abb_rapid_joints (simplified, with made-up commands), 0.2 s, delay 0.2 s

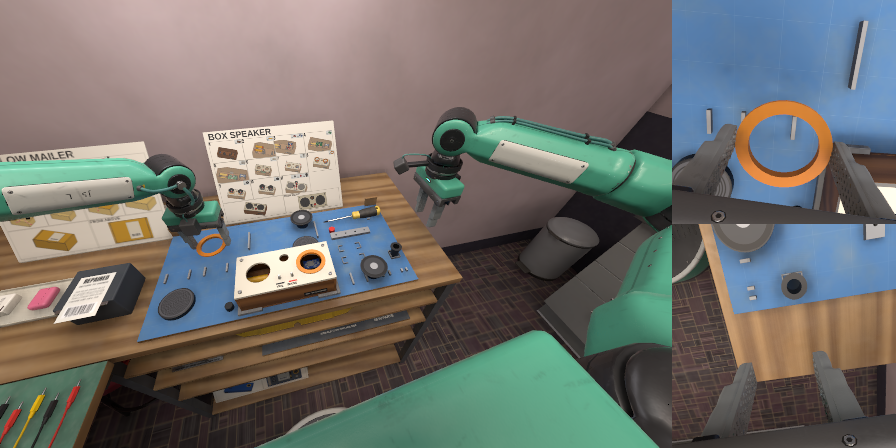R joints 95 73 -87 119 95 -96 -40, 477 -377 182, 0 -1 -100, 100 -6 0, 46. L joints 109 31 -120 95 -77 68 48, 626 157 108, 5 -1 -100, -18 -98 0, 75. Torso joints 578. Base. Camera 133 -27 573, 68 -23 -70, -31 -95 0
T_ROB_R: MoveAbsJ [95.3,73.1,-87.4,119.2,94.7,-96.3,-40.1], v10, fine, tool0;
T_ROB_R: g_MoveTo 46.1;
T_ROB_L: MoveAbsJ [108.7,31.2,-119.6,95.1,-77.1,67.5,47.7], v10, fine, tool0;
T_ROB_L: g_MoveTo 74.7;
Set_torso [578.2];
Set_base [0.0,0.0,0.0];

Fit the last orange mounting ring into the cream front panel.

T_ROB_L: MoveAbsJ [111.7,26.7,-117.7,107.7,-80.1,65.6,61.1], v300, fine, tool0;
T_ROB_L: g_MoveTo 64.8;
